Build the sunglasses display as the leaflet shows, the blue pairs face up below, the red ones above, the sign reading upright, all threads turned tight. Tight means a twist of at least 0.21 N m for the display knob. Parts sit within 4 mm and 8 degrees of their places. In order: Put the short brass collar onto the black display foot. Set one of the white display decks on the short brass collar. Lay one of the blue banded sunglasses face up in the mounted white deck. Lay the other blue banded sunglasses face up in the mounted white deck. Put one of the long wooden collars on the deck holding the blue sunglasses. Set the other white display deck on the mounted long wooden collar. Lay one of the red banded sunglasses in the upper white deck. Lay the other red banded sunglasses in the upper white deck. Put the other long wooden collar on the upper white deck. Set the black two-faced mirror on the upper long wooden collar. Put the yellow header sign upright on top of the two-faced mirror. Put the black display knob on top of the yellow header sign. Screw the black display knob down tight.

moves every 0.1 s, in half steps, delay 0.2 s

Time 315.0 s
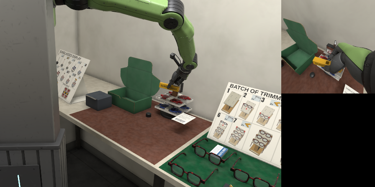C520 R549593546451586517545509589005t515534624i515563625m507545562r489543556e529503473

R585440494500522500500
R572454495497526500500
R555470497494526500500
R530486500496516498500
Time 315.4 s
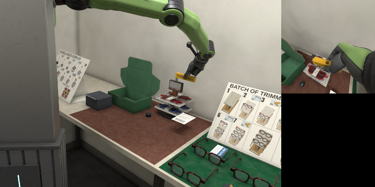C520 R569579546454586523556508582005t515534624i515563625m507545562r489543556e529500477

R510496502
hold
R497500500500500500500
R494500503
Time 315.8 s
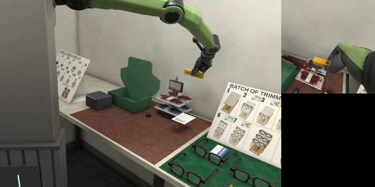C520 R577575546458586527566510574005t515534624i515563625m507545562r489543556e529498479

R481500521500498503500
R463502540498498504500
R447504555498498504500
R439506560500498503500
